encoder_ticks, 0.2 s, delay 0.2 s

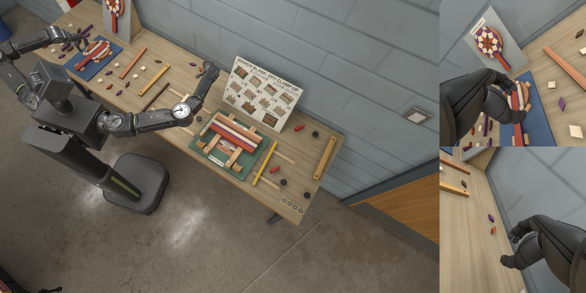R joints 93 67 -93 64 121 -52 -43, 611 -457 180, 14 9 -99, 86 48 17, 32, tips 13 17 104, 20 62 105, 5 62 105, -8 34 56, -18 33 50. L joints 123 68 -115 115 76 -65 51, 523 286 231, 0 0 -100, -100 0 0, 40, tips 13 -13 104, 20 -66 105, 5 -65 105, -9 -34 55, -18 -33 50. Torso joints 734. Base. Camera -296 -841 1355, 37 13 -92, 31 -95 0
3102,2812,993,2774,3426,1451,1558,32,13,17,104,20,62,105,5,62,105,-8,34,56,-18,33,50,3451,2817,735,3353,2907,1310,2627,40,13,-13,104,20,-66,105,5,-65,105,-9,-34,55,-18,-33,50,734,0,0,2048

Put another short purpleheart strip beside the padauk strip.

3103,2815,993,2779,3424,1452,1559,32,13,17,104,20,61,105,5,62,106,-8,34,56,-18,33,51,3452,2819,736,3356,2907,1309,2628,40,13,-13,104,20,-66,105,5,-65,105,-9,-34,55,-18,-33,50,734,36,118,2160
